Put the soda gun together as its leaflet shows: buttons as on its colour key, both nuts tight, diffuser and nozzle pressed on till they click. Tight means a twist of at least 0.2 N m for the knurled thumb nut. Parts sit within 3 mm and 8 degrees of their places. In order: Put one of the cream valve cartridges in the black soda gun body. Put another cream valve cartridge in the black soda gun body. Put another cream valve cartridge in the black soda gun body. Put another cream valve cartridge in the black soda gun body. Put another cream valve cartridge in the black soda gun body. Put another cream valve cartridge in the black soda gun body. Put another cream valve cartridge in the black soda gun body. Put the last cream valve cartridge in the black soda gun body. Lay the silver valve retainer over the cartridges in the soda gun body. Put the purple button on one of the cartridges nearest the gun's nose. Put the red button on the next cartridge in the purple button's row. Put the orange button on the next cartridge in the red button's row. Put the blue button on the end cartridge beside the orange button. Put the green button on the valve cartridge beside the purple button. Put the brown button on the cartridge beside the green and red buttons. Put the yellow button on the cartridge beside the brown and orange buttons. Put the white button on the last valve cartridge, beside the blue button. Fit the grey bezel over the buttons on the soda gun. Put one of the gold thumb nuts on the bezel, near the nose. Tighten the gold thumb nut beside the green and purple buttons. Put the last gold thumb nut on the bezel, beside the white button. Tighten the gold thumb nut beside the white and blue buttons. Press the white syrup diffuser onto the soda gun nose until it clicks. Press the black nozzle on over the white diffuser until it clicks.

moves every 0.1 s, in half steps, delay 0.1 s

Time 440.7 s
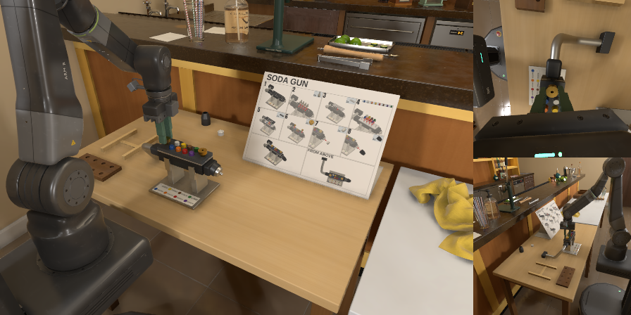C533 R449628465500600500544500590023e416502410

R498498499500608500500
R498498499500608500500
R500498500500608500500
R500498500500608500500
R500498500500608500500
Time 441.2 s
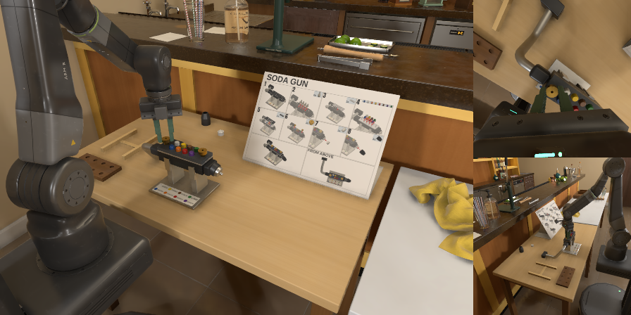C533 R449628465500600500600500509023e416502411

R500498500500608500500
R500498500500608500500
R500498500500608500500
R500498500500608500500
R500498500500608500500
